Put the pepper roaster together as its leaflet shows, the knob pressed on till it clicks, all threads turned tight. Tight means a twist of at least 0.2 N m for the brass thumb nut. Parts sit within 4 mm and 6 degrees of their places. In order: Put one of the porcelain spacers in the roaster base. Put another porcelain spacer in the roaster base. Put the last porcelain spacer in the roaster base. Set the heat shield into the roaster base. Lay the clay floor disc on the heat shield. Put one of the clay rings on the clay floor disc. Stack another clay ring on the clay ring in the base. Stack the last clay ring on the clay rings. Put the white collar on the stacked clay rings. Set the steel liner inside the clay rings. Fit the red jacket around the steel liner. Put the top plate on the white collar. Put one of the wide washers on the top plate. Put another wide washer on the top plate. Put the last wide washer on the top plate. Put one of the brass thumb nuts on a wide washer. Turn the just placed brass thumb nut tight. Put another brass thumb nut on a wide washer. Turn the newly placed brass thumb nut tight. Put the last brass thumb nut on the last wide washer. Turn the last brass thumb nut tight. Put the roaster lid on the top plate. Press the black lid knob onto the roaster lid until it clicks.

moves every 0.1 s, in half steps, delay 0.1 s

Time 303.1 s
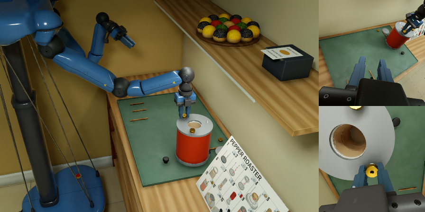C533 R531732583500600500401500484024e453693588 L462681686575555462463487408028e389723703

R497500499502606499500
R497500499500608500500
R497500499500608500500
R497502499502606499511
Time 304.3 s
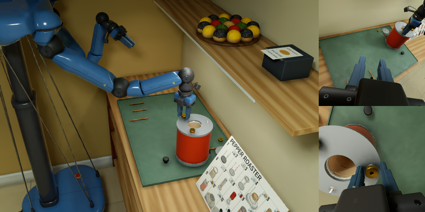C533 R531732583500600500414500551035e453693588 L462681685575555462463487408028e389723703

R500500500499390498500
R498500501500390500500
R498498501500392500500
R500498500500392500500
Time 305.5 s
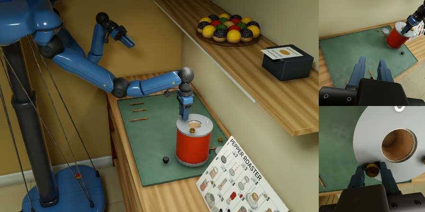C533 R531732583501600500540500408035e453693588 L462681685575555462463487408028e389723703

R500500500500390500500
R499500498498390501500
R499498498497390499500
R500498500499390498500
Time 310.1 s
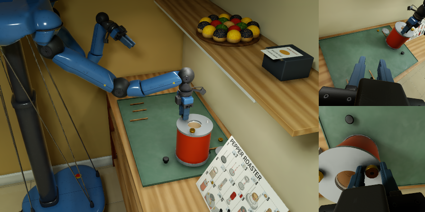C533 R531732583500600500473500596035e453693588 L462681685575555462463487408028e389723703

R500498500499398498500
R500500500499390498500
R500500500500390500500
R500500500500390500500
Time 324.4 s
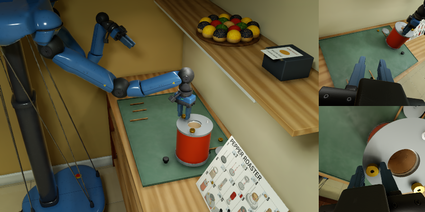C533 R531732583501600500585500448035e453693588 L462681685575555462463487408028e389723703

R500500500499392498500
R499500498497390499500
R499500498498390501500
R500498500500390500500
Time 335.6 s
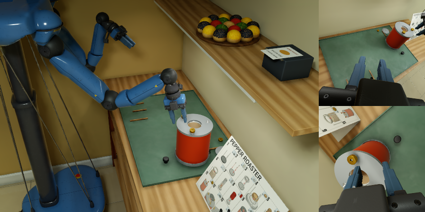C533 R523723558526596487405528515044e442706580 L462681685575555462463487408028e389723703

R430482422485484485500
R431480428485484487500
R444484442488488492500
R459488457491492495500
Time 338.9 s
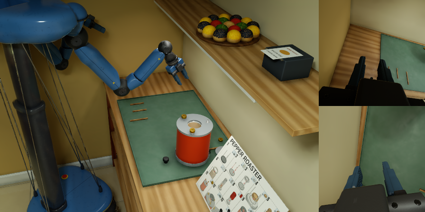C533 R534718655546589508430541441044e449719633 L410681748582555515527487405028e344723717

B500499544
B500500534
B500500523
B500499511
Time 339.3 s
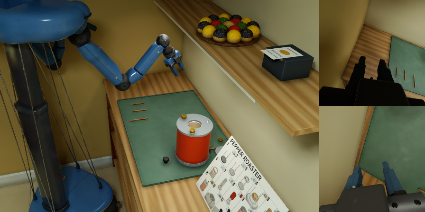C533 R530718679544589514438541433044e449719647 L396681755580554525538487409028e333723716

hold
hold
hold
hold
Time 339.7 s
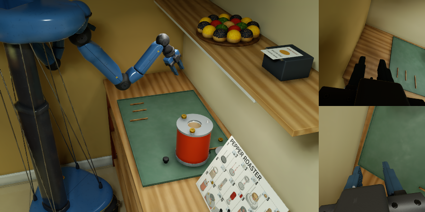C533 R530718680544589514439541433044e449719649 L395681755580555526539487409028e332723716

hold
R498500501 L498500501
R500508500e500508500 L500508500e500508500
R500522500e500522500 L500522500e500522500
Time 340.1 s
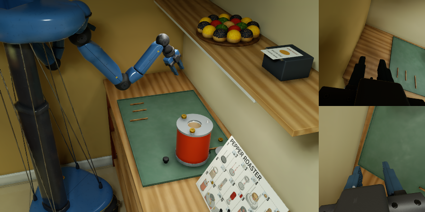C533 R530718680544589514439541433044e449719649 L395681756580554526539487409028e332723716

R500536500e500536500 L499536498e499536498
R500546500e497542499 L500546500e496544495
R500548500e497544497 L500548500e495546494
R500544500e497542499 L500546500e498544495
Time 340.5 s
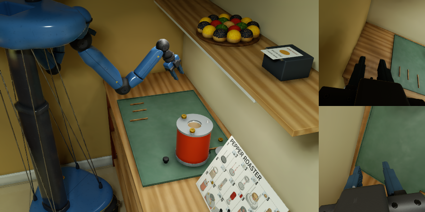C533 R530728680544589514439541433044e448726649 L395690755580555526539487409028e331731715

R499540498e500542500 L500540500e499542498
R499538498e500540500 L500536500e501540502
R500540500e500540500 L500538500e500540500
R500538500e500540500 L500538500e501538502
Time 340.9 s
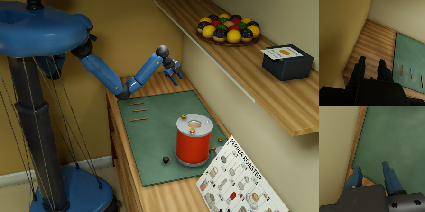C533 R530737680544589515439542433044e448735649 L395699755580554526539487409028e331740715

R498538501e500540500 L500538500e500540500
R500536500e500540500 L499538498e501538502
R500534500e503538501 L499536498e502538504
R499526498e505536502 L500526500e508532512
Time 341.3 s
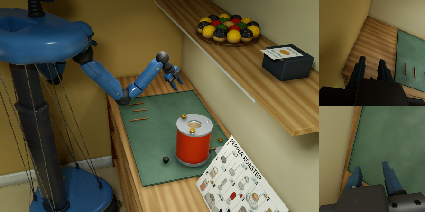C533 R530745680544589515439541433044e448744649 L395708755580555526539487409028e331749715

R499514498e505522502 L500512500e507518510
hold
hold
hold
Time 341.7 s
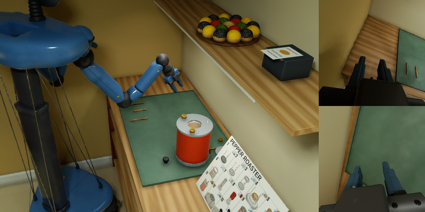C533 R530748680544589514439541433044e449749649 L395711756580554526539487409028e332753716

hold
R514508478495498498500
R532516455489494496500
R547522433486490493500
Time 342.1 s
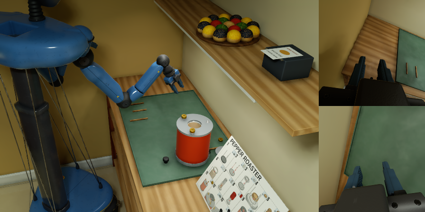C533 R532749677545588513440540431044e449749648 L395711755580554526539487409028e332753716

R554524419482490493500
R557526411482490493500
R558526413481488491500
R558526413479488492500
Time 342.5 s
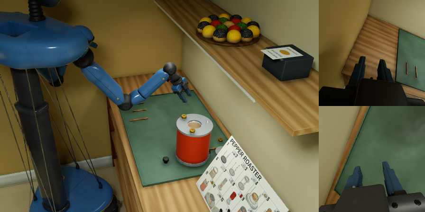C533 R544755659549587505448533421044e451749642 L395711755580555526539487409028e332753716

R558526413479490492500
R558526413481490491500
R559526412481488491500
R559524412481488491500
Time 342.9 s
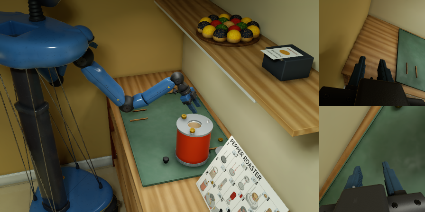C533 R557761640554584496457523413044e454747636 L395711755580555526539487409028e332753716

R558524413481490491500
R558524413481490491500
R558524413481488491500
R557524416479488492500
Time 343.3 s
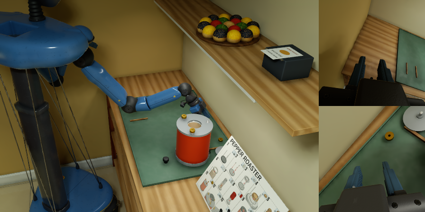C533 R570767620559580489466512407044e459744629 L395711755580555526539487409028e332753716

R554522419481490491500
R543518435486492493500
R530512454489494496500
R516504477494496496500
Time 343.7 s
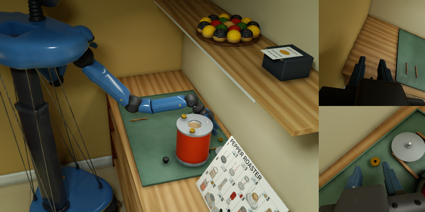C533 R581772604564575484474501404044e464739623 L395711755580555526539487409028e332753716

hold
hold
hold
hold
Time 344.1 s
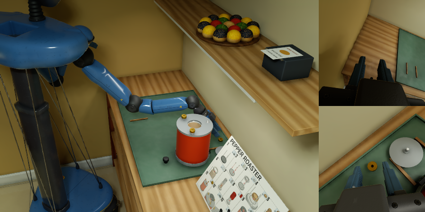C533 R582772602565574483475500403044e465738622 L395711755580555526539487409028e332753716

hold
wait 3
R511508500
R523520497
R526532495500502500500
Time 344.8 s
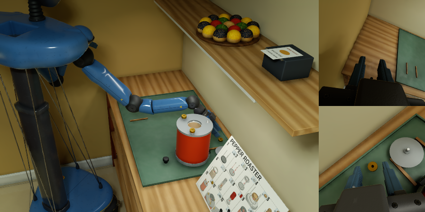C533 R583773602565574483475500403044e466737622 L395711755580555526539487409028e332753716

R524538494
R516534497
R506526499
R500514500
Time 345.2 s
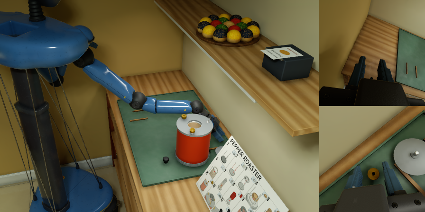C533 R588780601565574482474500403044e471732621 L395711755580555526539487409028e332753716

hold
hold
R500500500500500500470
R500500500
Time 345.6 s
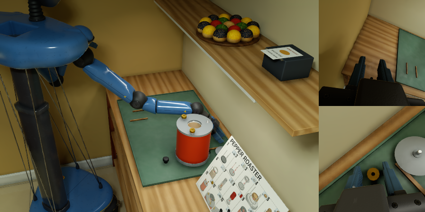C533 R588782601565574482474500403044e471732621 L395711755580555526539487409028e332753716

hold
hold
hold
hold
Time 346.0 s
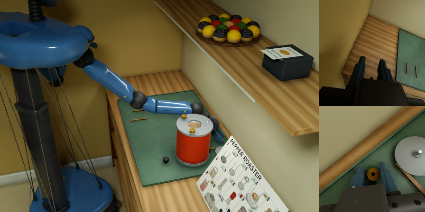C533 R588782601565574482474500403027e471732621 L395711755580555526539487409028e332753716

hold
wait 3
R498482501
R495466502500498500500
R478466510500494500500
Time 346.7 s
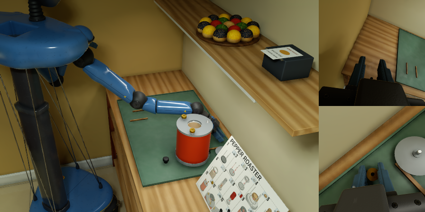C533 R588781601565574482474500403025e471732621 L395711755580555526539487409028e332753716

R455476518500490500500
R433486527500484500500
R417496535500478500500
R410504538500478500500
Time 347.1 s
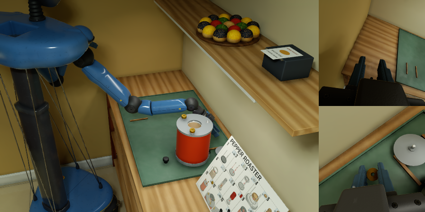C533 R579775605566574488481500402025e462741623 L395711755580555526539487409028e332753716

R415510536500480500500
R432514528500482500500
R452514519500488500500
R476508511500494500500
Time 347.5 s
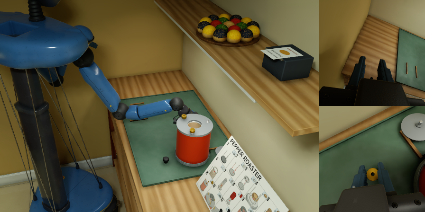C533 R561777613567574498497500400025e445753624 L395711755580555526539487409028e332753716

R493504503
hold
hold
R500500500
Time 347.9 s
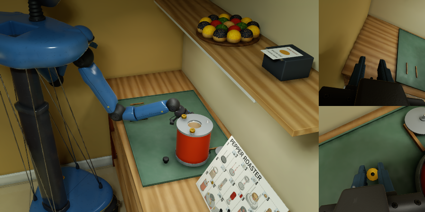C533 R558778614567574499499500400025e442755625 L395711755580555526539487409028e332753716

R500504500
R500508500
R500510500501500502500
R500510500
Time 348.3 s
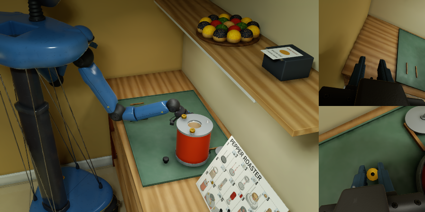C533 R558779614567574499499500400025e442755625 L395711755580555526539487409028e332753716

R500510500
R501510502
R499508503
R498504501
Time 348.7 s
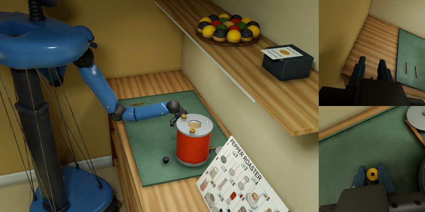C533 R558782615566575500499500400025e442755625 L395711755580555526539487409028e332753716

hold
hold
hold
R500502500500502500510
hold
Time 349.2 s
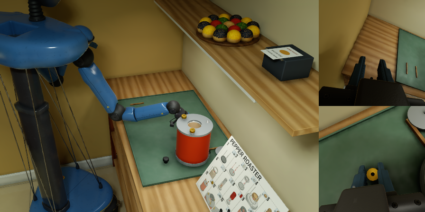C533 R558782615567575500499500400025e442755625 L395711755580555526539487409028e332753716

hold
hold
hold
hold
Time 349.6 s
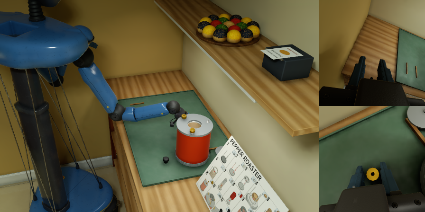C533 R558783615567575499498500400035e441755625 L395711755580555526539487409028e332753716

hold
R499484498
R500464500
R500458500499496507500
R498464501498494516509
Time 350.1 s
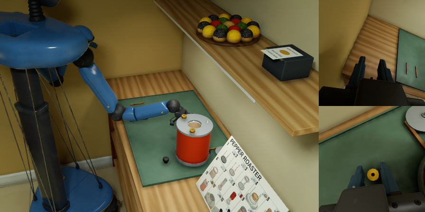C533 R558779615567575499498500400035e442754625 L395711755580555526539487409028e332753716

R498476501498492525500
R498490501497488532500
R498496501496486535500
R497500499496488535500
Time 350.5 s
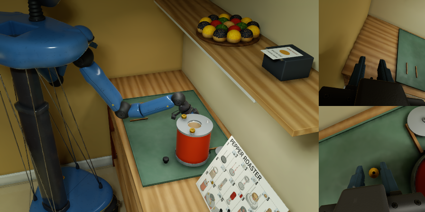C533 R558774615553585502505499400037e452749624 L395711755580554526539487409028e332753716

R496502500494488536500
R496502500494488536500
R494500501497488537500
R494500501496488535500
